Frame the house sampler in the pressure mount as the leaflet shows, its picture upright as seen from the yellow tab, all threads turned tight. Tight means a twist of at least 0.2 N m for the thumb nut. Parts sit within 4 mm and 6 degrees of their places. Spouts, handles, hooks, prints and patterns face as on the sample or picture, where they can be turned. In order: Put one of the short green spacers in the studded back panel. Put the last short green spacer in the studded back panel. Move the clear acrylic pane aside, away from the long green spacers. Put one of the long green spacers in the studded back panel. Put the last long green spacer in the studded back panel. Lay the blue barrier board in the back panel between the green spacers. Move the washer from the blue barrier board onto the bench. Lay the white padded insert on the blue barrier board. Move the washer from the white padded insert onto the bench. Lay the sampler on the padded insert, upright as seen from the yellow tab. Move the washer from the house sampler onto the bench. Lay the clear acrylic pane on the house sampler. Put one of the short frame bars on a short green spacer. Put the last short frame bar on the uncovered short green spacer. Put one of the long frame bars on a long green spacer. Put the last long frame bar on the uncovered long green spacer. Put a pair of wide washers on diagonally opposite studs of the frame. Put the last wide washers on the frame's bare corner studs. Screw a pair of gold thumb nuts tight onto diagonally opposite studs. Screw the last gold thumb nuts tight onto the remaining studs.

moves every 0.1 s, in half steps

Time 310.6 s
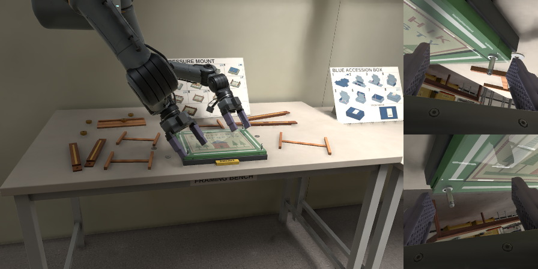C522 R497610491558574465563486576094e472538427 L543610547545573449562516577094e437556597

R500496500 L500498500
R500488500e500490500 L500488500e501490494
R500478500e498476500 L500476500e501478494
R500466500e498466500 L500466500e502464498
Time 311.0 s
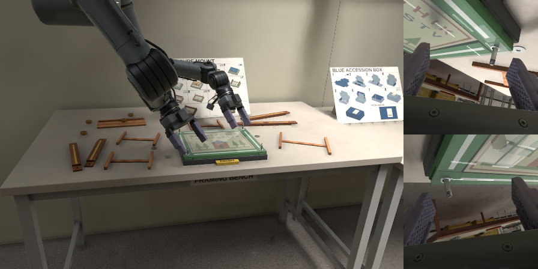C522 R497606491558574465563486576094e472535427 L543606547545573449562516577094e437553596

R500458502e500460500 L498458500e500460500
R500448500e504456499 L500448500e500458500
R500450500e504456497 L500450500e502458500
R500458500e500460500 L500458500e502458500
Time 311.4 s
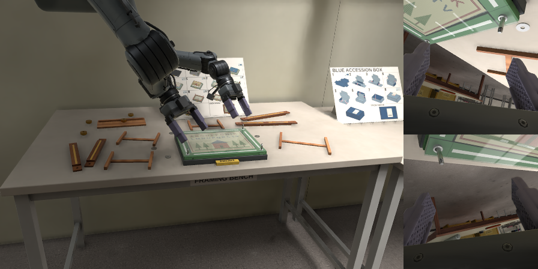C522 R497595491558574465563486576094e473525426 L543595547545573449562516577094e437544596

R500462500e498460500 L500462500e502458500
R500460500e500460500 L500462500e502458500
R500460500e500460500 L500460500e502460500
R500460500e500460500 L500460500e502460500
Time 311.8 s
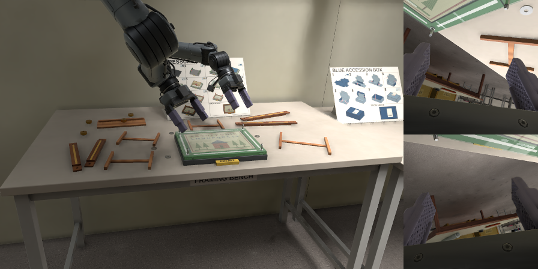C522 R497586491558574465563486576094e473516426 L542587547545573449562516577094e437535596

R500460500e500460500 L500460500e502460500
R500460500e500460500 L500460500e502460500
R500462500e500460502 L500462500e502460500
R500462500e500460502 L500462500e502460500
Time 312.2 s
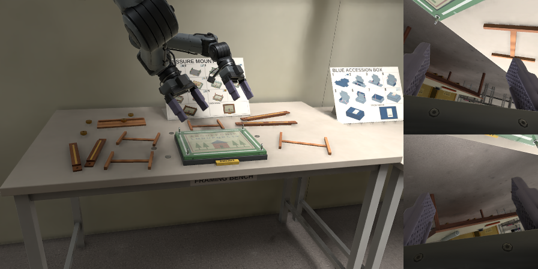C522 R497577491558574465563486576094e473507426 L542578547545573449562516577094e437526596

R500460500e500460500 L500460500e502460500
R500460500e500460500 L500460500e502460500
R500464500e498462500 L500462500e502460500
R500470500e498464502 L500470500e502460498
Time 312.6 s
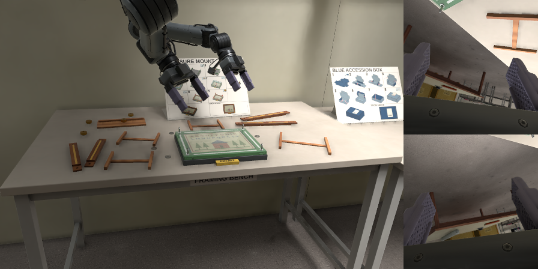C522 R497569491558574465564486576094e473498426 L543569547545573449562516577094e437517596

R500478500e499470504 L500480500e502468498
hold
L498498500
hold
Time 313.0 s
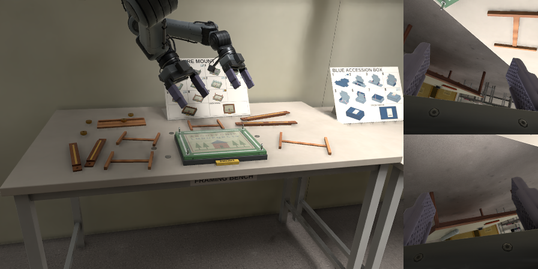C522 R497567491558574465563486576094e472494427 L542567547545573449562516577094e437513596

hold
hold
R499500496500500502500 L480504493502502502460
R499502492503500504500 L457508486507504503460
R498504488503500506500 L431516476509506504460
